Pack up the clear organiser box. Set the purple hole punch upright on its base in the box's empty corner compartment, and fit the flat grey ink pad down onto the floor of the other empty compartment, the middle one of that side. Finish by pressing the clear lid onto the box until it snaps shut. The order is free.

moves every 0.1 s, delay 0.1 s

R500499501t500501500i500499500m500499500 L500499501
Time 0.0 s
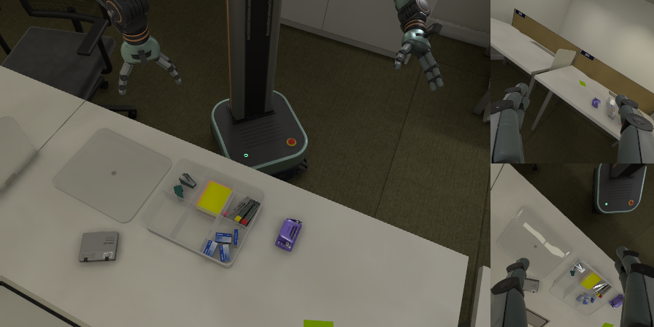C558 R439682425500600500594500533126t500425646i512574647m488574647e396578475 L623688440486514402410457507126t500575645i512426647m488426647e603645563

R498496495499501500500t500502500
R496492486498501501500t500511504i500492503m500492503
R491484474498502502500t500503500i500497500m500497500
R486477462497504501500t500509503i500493502m500493502
R480471455496504501500t500520503i500485503m500485503
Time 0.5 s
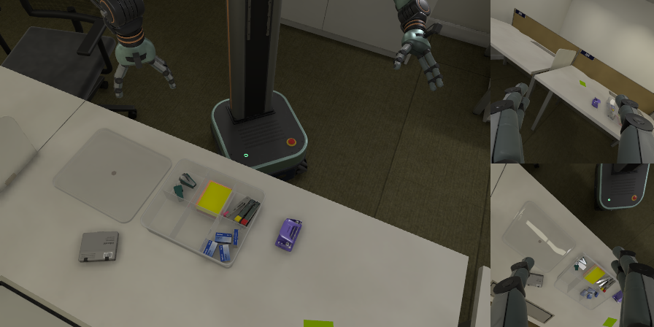C558 R436678417499600498595502531120t500432647i512568648m488568648e396584478 L623688440485514402410457507126t500575645i512426647m488426647e603645563

R479471453496504501500t500501500i500499500m500499500
R479470453496504500500t500508501i500493501m500493501
R479469453495504499500t500489496i500508497m500508497
R478469455495504499500t500490496i500507497m500507497
R478468455495505499500
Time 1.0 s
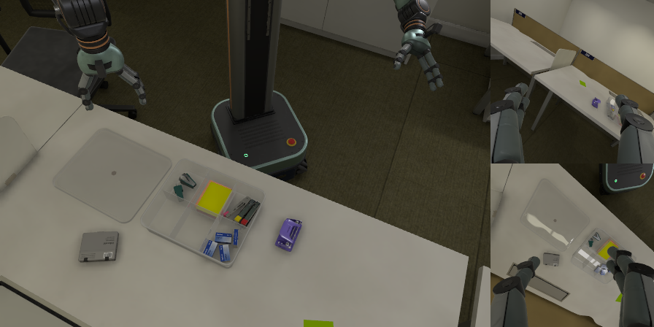C558 R425663393499600491597503524108t500438648i512563649m488563649e401597475 L623688440486514402410457507126t500575645i512426647m488426647e603645563

R479468455495505499500
R479468454494505499500
R479468456494505498500
R478466455493506498500
R479466457493506498500
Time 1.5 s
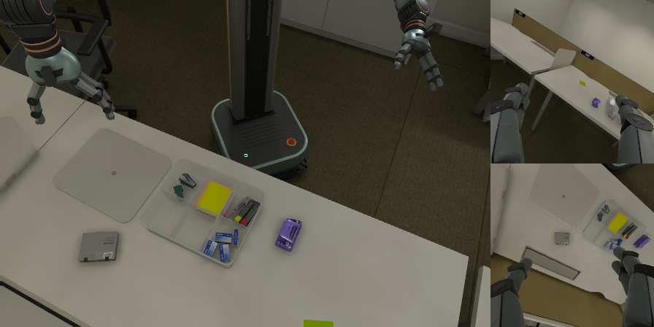C558 R414647369503599483599500515122t500430645i512569647m488569647e414605459 L623688440486514402410457507126t500575645i512426647m488426647e603645563

R479466458492506499500
R481468462492505499500
R484471467492505500500
R487477475493504501500
R490482482494502502500
